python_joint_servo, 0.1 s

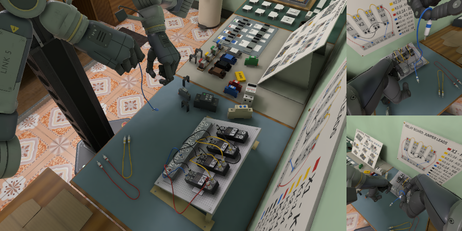R joints 30 77 -47 120 69 -101 66, 399 -31 366, -9 35 -93, 97 26 0, 0, tips 18 38 106, 19 50 108, 7 45 63, -10 43 56, -22 42 51. L joints 48 58 -76 128 47 -84 63, 399 52 232, -6 -35 -93, -98 18 0, 10, tips 18 -29 106, 17 -65 108, 7 -43 74, -10 -41 65, -21 -39 60. Torso joints 613. Base. Camera 746 -315 734, -37 46 -80, 82 58 -5
right.servo_j([0.517, 1.342, -0.821, 2.089, 1.213, -1.763, 1.155])
right.gripper.move(0.000)
right.move_thumb(0.018, 0.038, 0.106)
right.move_index(0.019, 0.050, 0.108)
right.move_middle(0.007, 0.045, 0.063)
right.move_ring(-0.010, 0.043, 0.056)
right.move_little(-0.022, 0.042, 0.051)
left.servo_j([0.835, 1.010, -1.325, 2.240, 0.829, -1.466, 1.099])
left.gripper.move(0.010)
left.move_thumb(0.018, -0.029, 0.106)
left.move_index(0.017, -0.065, 0.108)
left.move_middle(0.007, -0.043, 0.074)
left.move_ring(-0.010, -0.041, 0.065)
left.move_little(-0.021, -0.039, 0.060)
torso.move(0.613)
base.move(0.000, 0.000, 0.000)

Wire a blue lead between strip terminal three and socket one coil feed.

right.servo_j([0.518, 1.340, -0.822, 2.092, 1.211, -1.762, 1.155])
right.move_thumb(0.019, 0.047, 0.102)
right.move_index(0.021, 0.041, 0.102)
right.move_little(-0.021, 0.041, 0.052)
left.servo_j([1.034, 0.951, -1.387, 2.242, 0.883, -1.385, 0.910])
left.move_index(0.018, -0.064, 0.108)
left.move_middle(0.007, -0.043, 0.075)
left.move_ring(-0.010, -0.041, 0.066)
left.move_little(-0.021, -0.039, 0.059)
torso.move(0.614)
